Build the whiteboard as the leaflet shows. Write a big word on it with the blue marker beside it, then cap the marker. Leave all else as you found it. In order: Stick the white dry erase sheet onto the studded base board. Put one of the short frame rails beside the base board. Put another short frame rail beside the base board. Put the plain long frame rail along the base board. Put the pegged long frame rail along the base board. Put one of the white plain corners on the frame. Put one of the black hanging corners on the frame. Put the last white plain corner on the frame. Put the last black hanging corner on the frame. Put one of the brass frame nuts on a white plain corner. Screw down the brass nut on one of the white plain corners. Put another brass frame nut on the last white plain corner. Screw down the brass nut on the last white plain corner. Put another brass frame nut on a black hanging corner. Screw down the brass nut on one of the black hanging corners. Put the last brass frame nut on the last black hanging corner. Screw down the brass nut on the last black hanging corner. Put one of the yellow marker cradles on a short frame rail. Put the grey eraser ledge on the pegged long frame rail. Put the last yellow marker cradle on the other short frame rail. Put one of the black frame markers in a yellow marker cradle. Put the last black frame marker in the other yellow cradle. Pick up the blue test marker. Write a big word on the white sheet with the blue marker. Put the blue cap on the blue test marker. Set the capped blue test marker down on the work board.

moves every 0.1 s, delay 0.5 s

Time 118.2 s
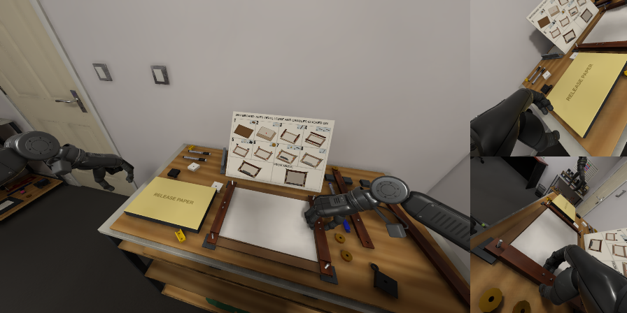C536 R567621319498600501403497525026t515526624i523567626m507567626r490543556l478542551e629573248 L398596344500600500439500421040t515481624i524426626m507426626r490460566l479461560e365558252 E500530

Rt500495500i500506500m500506500r500499501l500499501
Rr500498504l500500503
Rl500498505
Rr500498504l500499503
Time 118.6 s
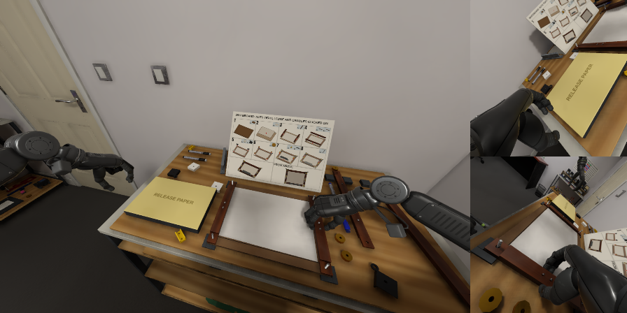C536 R567621319498600501403498525029t514524625i523568626m507568626r490543556l478542551e629573248 L398596344500600500439500421040t515481624i524426626m507426626r490460566l479461560e365558252 E500530

Rr500499505l501497504
Rl501499503
Rr500501503l501499503
R500494500r500500502
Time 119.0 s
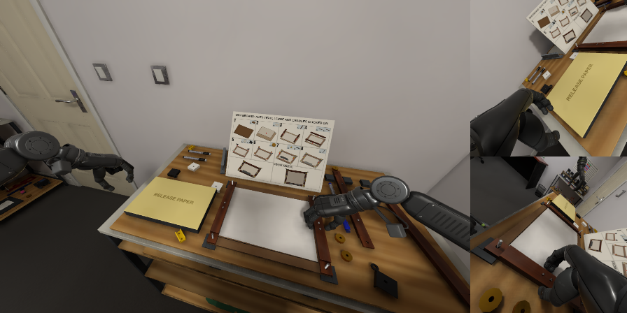C536 R567621319498600501403498525039t514520625i524574626m507574626r490541559l478541553e629573248 L398596344500600500439500421040t515481624i524426626m507426626r490460566l479461560e365558252 E500530

R501489499t501500500l500500501
R505480499
R512474498t500498500i500502500m500502500
R525473498500499499500
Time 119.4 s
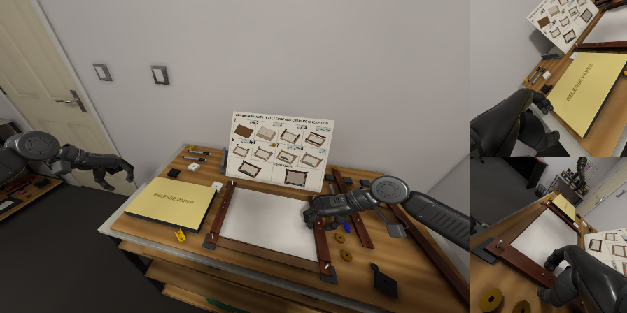C536 R567621319498600501403498525040t514519625i524574626m507574626r490540564l479539558e629573248 L398596344500600500439500421040t515481624i524426626m507426626r490460566l479461560e365558252 E500530

R537478497500498499500
R547487496500498500500
R552494495499497500500
R554498495499497500500
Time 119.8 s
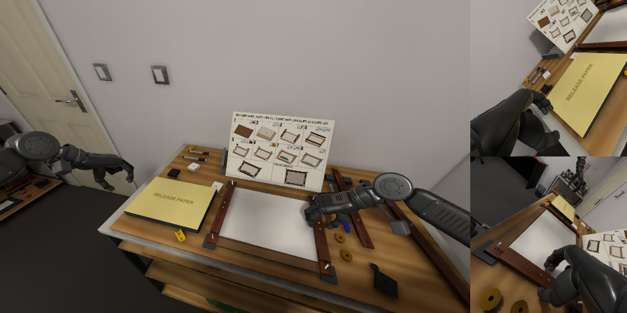C536 R568616319498600502403498525040t515519625i524574626m507574626r490540566l479539559e630571248 L398596344500600500439500421040t515481624i524426626m507426626r490460566l479461560e365558252 E500530

R555499496500497499500
R555500496500497499500
R554499496499497499500
R554499495499497499500
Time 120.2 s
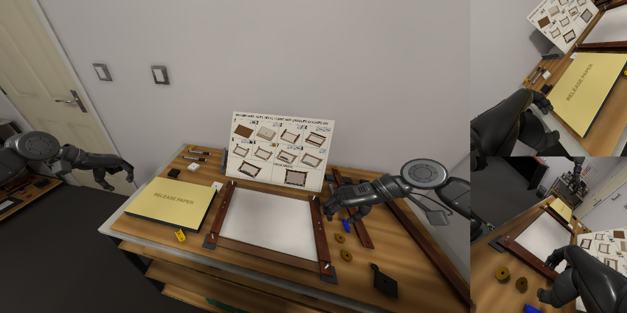C536 R584608318498600502403498523044t515517625i524576626m507576626r490540566l479539559e633565241 L398596344500600500439500421040t515481624i524426626m507426626r490460566l479461560e365558252 E500530

R554500496e498500506
R554501496500498499500e497502511
R553502496500497499500e495505517
R547508496499497499500e494507522
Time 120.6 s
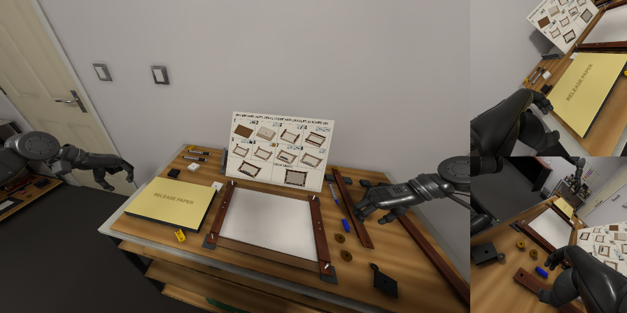C536 R607607316499600501402498518044t515517625i524576626m507576626r490540566l479539559e633563239 L398596344500600500439500421040t515481624i524426626m507426626r490460566l479461560e364558252 E500530

R539512497499498498500
R525514498
R514513499499499499500
R505509500
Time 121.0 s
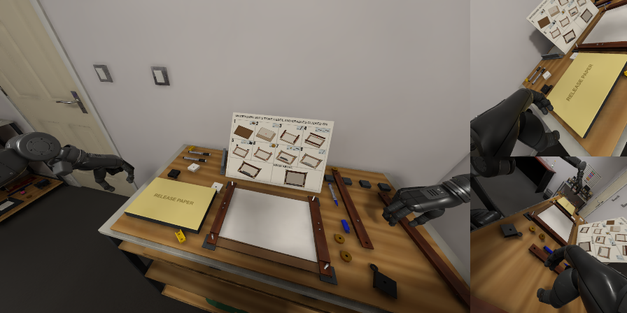C536 R627608315499600501401498516044t515517625i524576626m507576626r490540566l479539559e633564241 L398597344500600500439500421040t515481624i524426626m507426626r490460566l479461560e364558252 E500530

R501504500
hold
hold
hold
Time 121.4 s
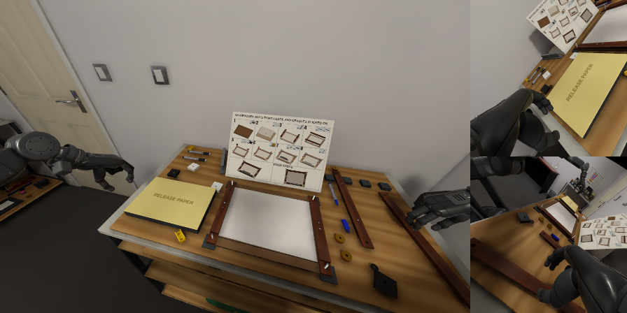C536 R644613313499600500401499512044t515517625i524576626m507576626r490540566l479539559e630567250 L398596344500600500439500421040t515481624i524426626m507426626r490460566l479461560e364558252 E500530

R500499499
R500500499
R500502499
R499506499
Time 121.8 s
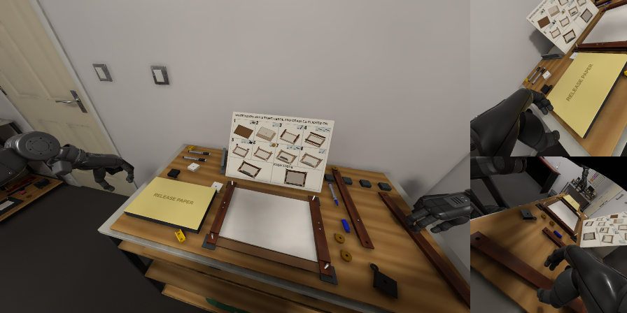C536 R645615313499600500401499512044t515517625i524576626m507576626r490540566l479539559e629567251 L398596344500600500439500421040t515481624i524426626m507426626r490460566l479461560e364558252 E500530

R499510498501500499500
R499513498
R500512498
R499511499
R499507499
R499504499
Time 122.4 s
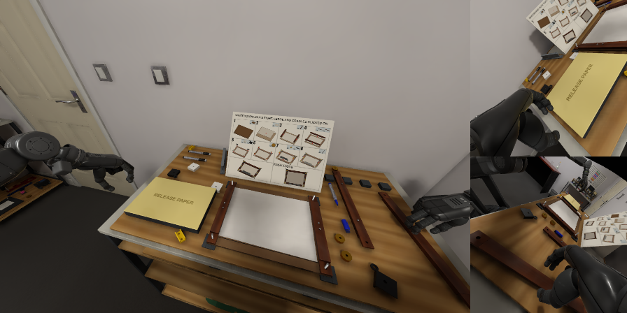C536 R645617313500600500401500512044t515517625i524576626m507576626r490540566l479539559e629568250 L398596344500600500439500421040t515481624i524426626m507426626r490460566l479461560e364558252 E500530

R500501500
hold
hold
Rt500504500i500497500m500496500
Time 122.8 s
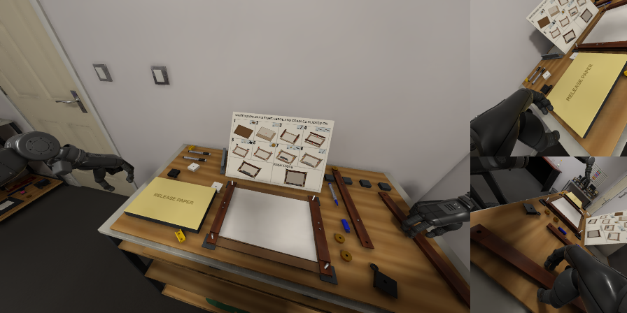C536 R645623313500600500401500512044t515517625i524576626m507576626r490540566l479539559e629570250 L398596344500600500439500421040t515481624i524426626m507426626r490460566l479461560e364558252 E500530

Rt500506500i500495500m500494500
Rt500506500i500495500
Rt500506500i500494500m500494500
Rt500505500i500494500m500495500
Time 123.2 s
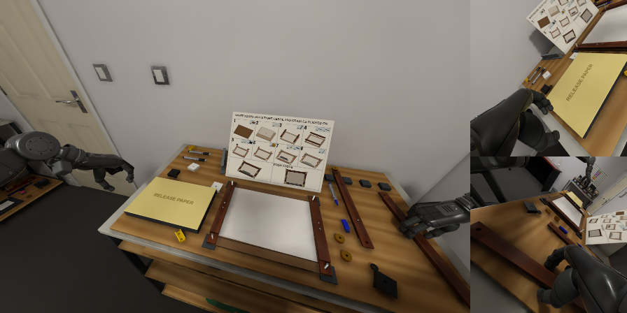C536 R645623313500600501401500512044t515517625i524576626m507576626r490540566l479539559e629570250 L398596344500600500439500421040t515481624i524426626m507426626r490460566l479461560e364558252 E500530

Rt500504499i500498499m500497499
Rt501516496i499493498m499492497r500501498l500501499
Rt503526492i499488497m499488495r500500497l501500497
Rt503526491i499487497m499487495l501501497
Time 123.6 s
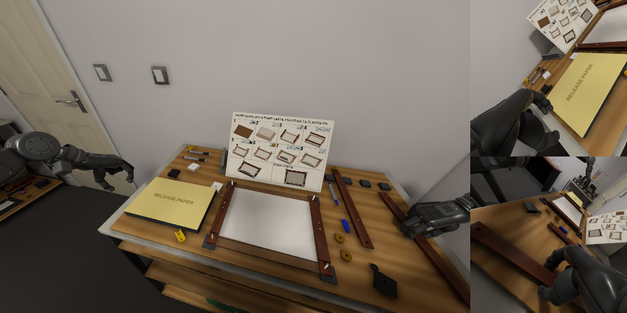C536 R645623313500600501401500512032t515523625i524570626m507570626r490540566l479539559e629570250 L398596344500600500439500421040t515481624i524426626m507426626r490460566l479461560e364558252 E500530

Rr500500497
Rt502523492r500500497l501500498
Rt501520494i498489497m500488496l500500498
Rt501517495i498490498m500490497r500500497l500500498
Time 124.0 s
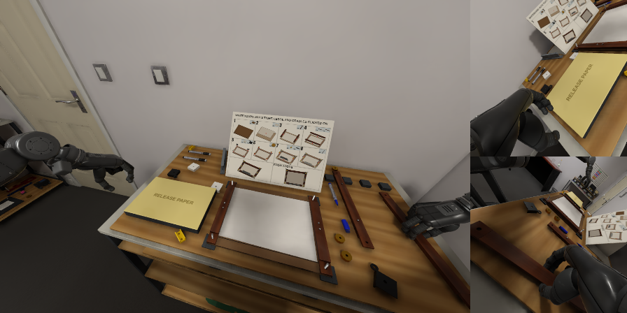C536 R645623313500600500401500512026t515527624i523568625m506567625r490540565l478539559e629570250 L398596344500600500439500421040t515481624i524426626m507426626r490460566l479461560e364558252 E500530

Rt501515496i499492498m500491497l500500498
Rt501512497i499493498m499493497r500501497l500501498
R499499499t501509498i500495499m499494498l500501498
Rt500508498i499496499m500495498
